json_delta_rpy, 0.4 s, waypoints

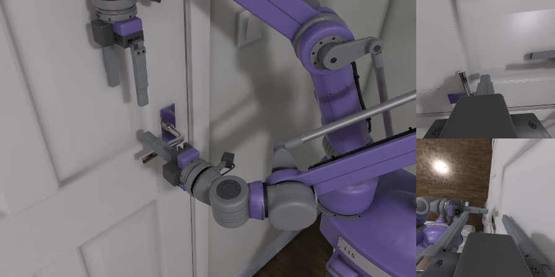R 368 -438 1202, 0 0 -100, 0 -100 0, 80. L 333 -440 1067, -2 -100 0, 0 0 100, 0. Camera 689 107 1572, -54 -57 -62, -72 69 0

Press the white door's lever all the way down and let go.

{"right": {"position": {"x": 0.2, "y": -0.2, "z": -0.2}}, "left": {"position": {"x": 8.9, "y": -5.0, "z": -28.2}, "rotation": {"roll": 0.1, "pitch": 0.0, "yaw": 0.0}}}
